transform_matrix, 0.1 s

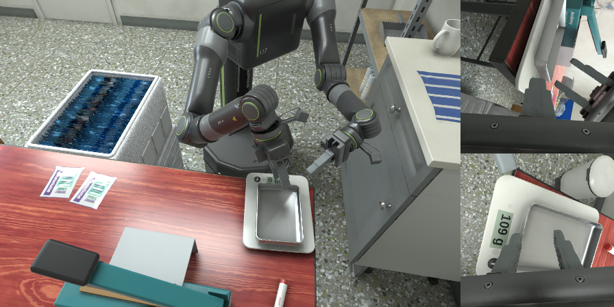R 598 -380 80, 44 7 -90, 87 -29 40, 42. L 612 -277 47, 0 -95 -31, 0 -31 95, 0. Camera 866 -720 665, -53 37 -76, 58 82 -1
right matrix: 0.235 0.868 0.438 0.598 0.953 -0.294 0.072 -0.380 0.191 0.400 -0.896 0.080; gripper: 0.042
left matrix: 1.000 0.004 0.003 0.612 0.004 -0.309 -0.951 -0.277 -0.003 0.951 -0.309 0.047; gripper: 0.000

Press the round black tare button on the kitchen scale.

right matrix: 0.310 0.857 0.411 0.638 0.899 -0.404 0.166 -0.365 0.308 0.318 -0.897 0.078; gripper: 0.075
left matrix: 1.000 0.003 0.003 0.611 0.003 -0.310 -0.951 -0.246 -0.002 0.951 -0.310 0.078; gripper: 0.040
